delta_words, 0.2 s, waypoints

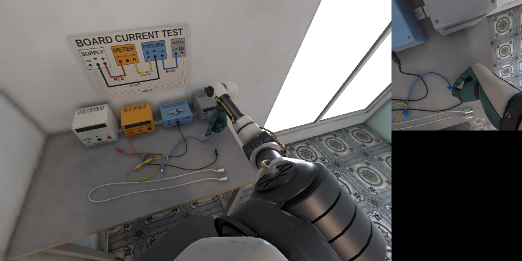R 61 623 525, -53 55 -65, 36 83 42, 0, tips 12 38 125, 17 55 126, 7 45 66, -10 42 58, -22 41 53. Base. Head -40 49. Camera 685, 0 75 66, 100 0 0

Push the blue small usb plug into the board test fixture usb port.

R left 22 near 1 tipnear 5 cw 14 tipleft 4t504510497i501492497m500500499r500500500l500500500 B500500500
